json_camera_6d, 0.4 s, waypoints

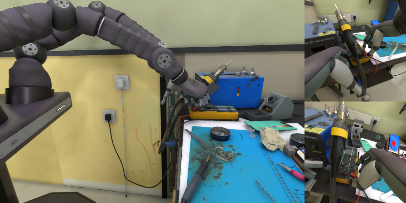R 178 23 734, 15 77 62, 95 6 -31, 13, tips 15 21 139, 15 63 140, 7 35 80, -9 32 70, -22 31 63. L 114 5 810, -5 97 -25, -99 0 17, 81, tips 15 25 137, 15 -109 141, 7 -35 80, -9 -32 70, -22 -31 62. Camera 477, -3 -95 -32
{"right": {"position": [0.178, 0.023, 0.734], "rotation": [0.274, -0.640, 0.718, 0.949, 0.062, -0.308], "gripper": 0.013, "thumb": [0.015, 0.021, 0.139], "index": [0.015, 0.063, 0.140], "middle": [0.007, 0.035, 0.080], "ring": [-0.009, 0.032, 0.070], "little": [-0.022, 0.031, 0.063]}, "left": {"position": [0.114, 0.005, 0.810], "rotation": [-0.165, -0.250, -0.954, -0.985, -0.003, 0.171], "gripper": 0.081, "thumb": [0.015, 0.025, 0.137], "index": [0.015, -0.109, 0.141], "middle": [0.007, -0.035, 0.080], "ring": [-0.009, -0.032, 0.070], "little": [-0.022, -0.031, 0.062]}}

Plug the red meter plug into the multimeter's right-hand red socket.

{"right": {"position": [0.177, 0.013, 0.726], "rotation": [0.274, -0.640, 0.718, 0.950, 0.062, -0.307], "gripper": 0.012, "thumb": [0.015, 0.021, 0.139], "index": [0.015, 0.062, 0.140], "middle": [0.007, 0.035, 0.080], "ring": [-0.009, 0.032, 0.070], "little": [-0.022, 0.031, 0.063]}, "left": {"position": [0.112, 0.007, 0.811], "rotation": [-0.157, -0.249, -0.956, -0.986, -0.021, 0.167], "gripper": 0.080, "thumb": [0.015, 0.024, 0.137], "index": [0.013, -0.107, 0.141], "middle": [0.007, -0.035, 0.080], "ring": [-0.009, -0.032, 0.070], "little": [-0.022, -0.031, 0.062]}}
